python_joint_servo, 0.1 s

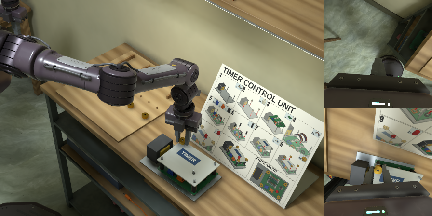R joints 36 92 -59 81 -67 5 79, 343 -603 87, 0 0 -100, 4 -100 0, 23. L joints 98 38 -115 80 -71 9 132, 553 248 135, 0 0 -100, 0 -100 0, 0. Torso joints 760. Base. Camera -771 -1091 1307, 67 34 -66, 45 -89 0
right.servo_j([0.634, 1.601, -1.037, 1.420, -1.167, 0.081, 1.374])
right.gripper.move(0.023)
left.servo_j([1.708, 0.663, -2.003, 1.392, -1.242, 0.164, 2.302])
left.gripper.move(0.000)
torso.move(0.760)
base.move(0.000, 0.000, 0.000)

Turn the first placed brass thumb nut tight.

right.servo_j([0.626, 1.603, -1.032, 1.421, -1.162, 0.084, 1.845])
right.gripper.move(0.000)
